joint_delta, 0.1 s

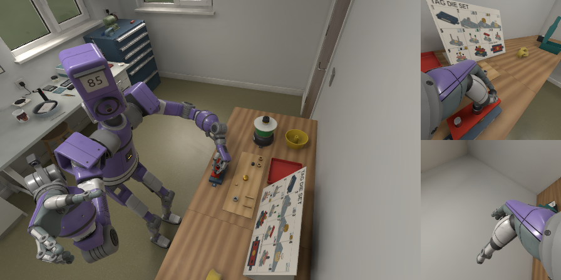R joints 82 42 23 131 22 -99 98, 410 -428 628, 97 20 16, 19 -98 8, 96, tips 15 -12 123, 21 106 124, 4 106 125, -13 107 122. L joints 51 48 -35 102 88 -57 13, 474 114 91, -28 -58 -76, -90 43 0, 6, tips 15 -31 124, 16 -60 126, 7 -44 64, -10 -42 57. Torso joints 468. Base. Camera 728 -493 1009, -28 63 -72, 94 34 -7

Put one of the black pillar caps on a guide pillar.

L496498499495498504494494t500491498i501509498m500500500r500501501 B500500500
